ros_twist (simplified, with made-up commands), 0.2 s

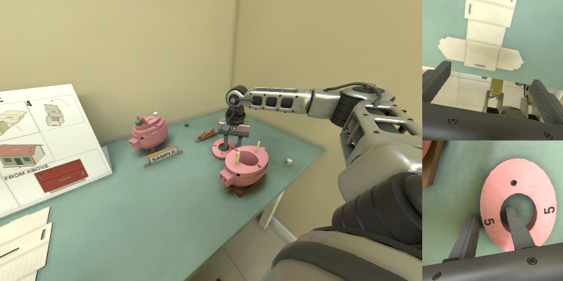R 433 -378 16, 0 0 -100, 75 66 0, 38. L 321 211 242, 0 0 -100, 0 -100 0, 110. Base. Head -35 35. Camera 112 -51 368, 67 -47 -57, -57 -82 0

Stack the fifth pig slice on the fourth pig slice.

right_twist: {linear: {x: -0.001, y: 0.000, z: -0.014}, angular: {x: 0.00, y: 0.00, z: 0.00}}
right_gripper: {position: 0.038}
left_twist: {linear: {x: 0.000, y: 0.000, z: 0.000}, angular: {x: 0.00, y: 0.00, z: 0.00}}
left_gripper: {position: 0.110}
cmd_vel: {linear: {x: 0.000, y: 0.000}, angular: {z: 0.00}}
head: {pan: 0.00, tilt: 0.00}
